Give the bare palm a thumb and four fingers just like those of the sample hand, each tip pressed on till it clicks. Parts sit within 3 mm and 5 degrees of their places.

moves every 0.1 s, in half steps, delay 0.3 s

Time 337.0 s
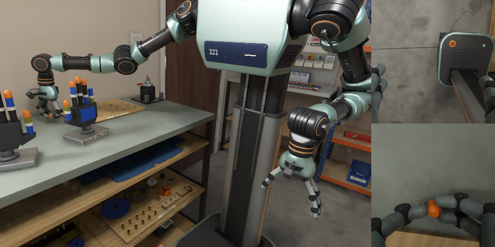C521 R361584479495600502409494542008t500486629i512511631m488512630e442525499 L579604379501600500431501572126t500575645i512426647m488426647e644534422

R573480454500508500500
R560484463
R543488474499502498500
R521494489499502498500
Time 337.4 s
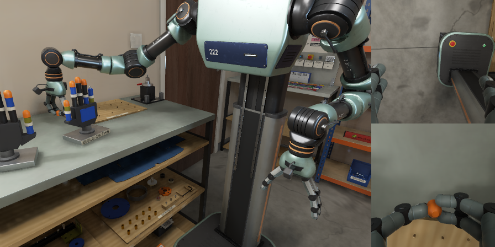C521 R376579469494600503412493547008t500486629i512511631m488512630e448530508 L579604379500600500431501572126t500575645i512426647m488426647e644534422

hold
hold
hold
hold
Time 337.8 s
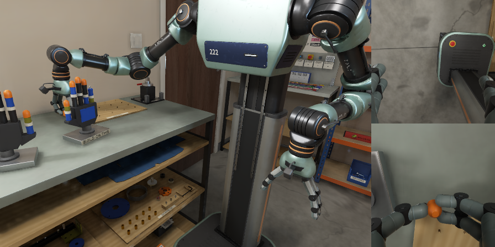C521 R383577465494600503413494549008t500486629i512511631m488512630e450531509 L579604379500600500431500572126t500575645i512426647m488426647e644534422

R502496499
R502492499 L503494501
R502482499e499484498 L503482501e500482500
R503468501e500468500 L503470501e498468501
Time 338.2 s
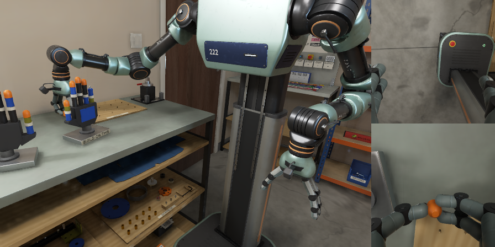C521 R383577465495600503413494549008t500486629i512511631m488512630e450531509 L579604379500600500431500572126t500575645i512426647m488426647e644534422

R503456501e500458500 L502460499e498458501
R503450501e498456501 L502452499e503456496
R502442499e496452502 L502442499e505454493
R502448499e498456501 L503450501e503456496
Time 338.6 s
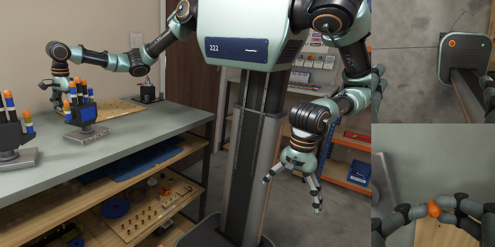C521 R383573465495600503413494549008t500486629i512511631m488512630e449528509 L579599379501600500431501572126t500575645i512426647m488426647e645531422

R502452499e500456500 L503456501e500458500
R503456501e500456500 L503458501e500458500
R503458501e500458500 L502460499e498458501
R503458501i500492496m500493497e500458500 L502460499e498458501
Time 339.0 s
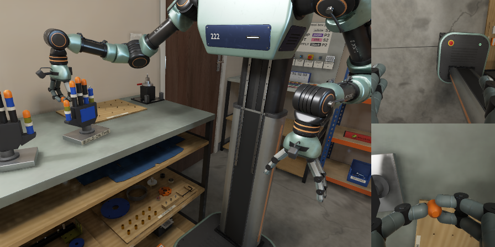C521 R383561465495600503413494549008t500486629i512511631m488512630e449516509 L579587379500600500431501572126t500575645i512426647m488426647e645519422

R502456499e499458498 L502458499e498458501
R502454499e499456498 L503456501e500456500
R503454501e500456500 L503456501e500456500
R503454501e500456500 L503454501e500458500
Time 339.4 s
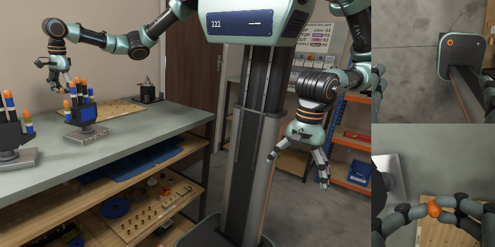C521 R383552465495600503413494549008t500486629i512511631m488512630e449507509 L579578379501600500431501572126t500575645i512426647m488426647e645510422

R503456501e500458500 L502456499e500458500
R502454499e500456500 L502456499e500458500
R502454499e500458500 L502458499e500458500
R503456501e500458500 L503458501e500458500
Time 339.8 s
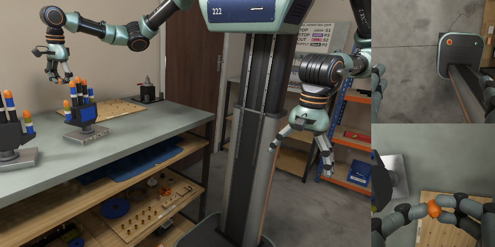C521 R383543465495600503413494549008t500486629i512511631m488512630e449498509 L579569379501600500431501572126t500575645i512426647m488426647e645501422

R503460501e502460499 L503462501e499460503
R503470501e503464496 L503470501e495462507
R502480499e503476496 L502482499e494474505
hold
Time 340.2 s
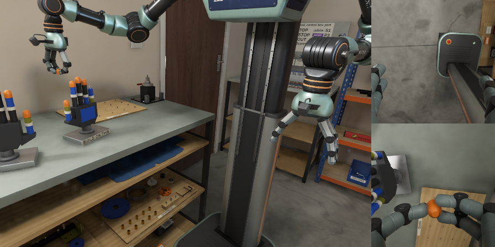C521 R383534465495600503413494549008t500486629i512511631m488512630e449489509 L579560379500600500431500572126t500575645i512426647m488426647e645492422

hold
hold
R503496501
L503498501
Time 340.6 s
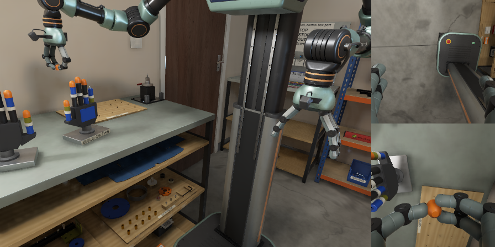C521 R383532465495600503413494549008t500486629i512511631m488512630e450486509 L579558379500600500431501572126t500575645i512426647m488426647e644489422

R514496497500502500500
R540496491500508500500
R568498484501516502500
R588498478502524504500
R596498477501526502500
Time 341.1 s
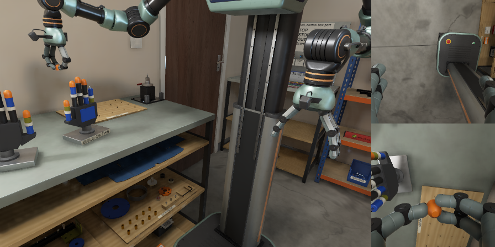C521 R384532464495600503414494550008t500486629i512511631m488512630e451486511 L579558379500600500431501572126t500575645i512426647m488426647e644489422

R591498477501524502500
R580498480502522499500
R563498482502516499500
R543500487500510500500
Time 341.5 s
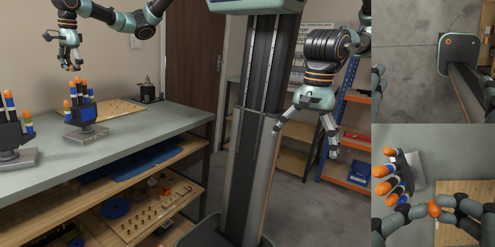C521 R400532460493600505422492562008t500486629i512511631m488512630e456488516 L579558379500600500431501572126t500575645i512426647m488426647e644489422

R521500494
hold
R503498501
hold
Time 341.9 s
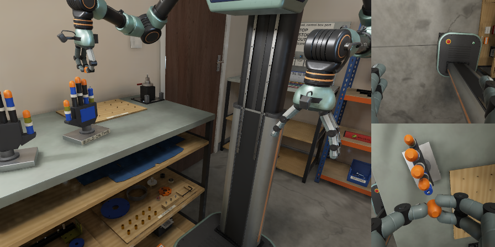C521 R414532457493600506430491571008t500486629i512511631m488512630e461492517 L579558379500600500431500572126t500575645i512426647m488426647e644489422

R502504499
R500522500502500499500
R500536500
R502544499503502501500
